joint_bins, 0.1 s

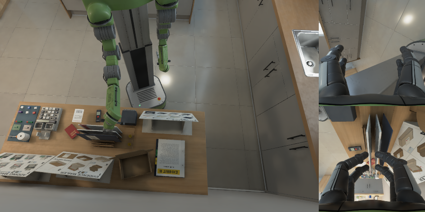R joints 12 16 68 21 32 -140 58, 551 -390 1077, -16 -34 -93, 92 -39 -2, 13, tips 19 -15 147, 18 15 147, -18 15 147, -18 -15 146. L joints -13 -32 2 69 42 -115 -135, -102 225 698, -81 13 -57, 57 -2 -82, 126, tips 19 74 147, 18 -74 146, -18 -74 147, -18 74 147. Torso joints 823. Base. Camera 949 -166 2199, -34 13 -93, 34 94 0

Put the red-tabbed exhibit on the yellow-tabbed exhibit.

130 121 128 133 126 133 124 27 128 128 128 128 128 128 128 128 128 128 128 128 127 128 128 128 128 128 128 255 128 128 128 128 128 128 128 128 128 128 128 128 128 128 128 128
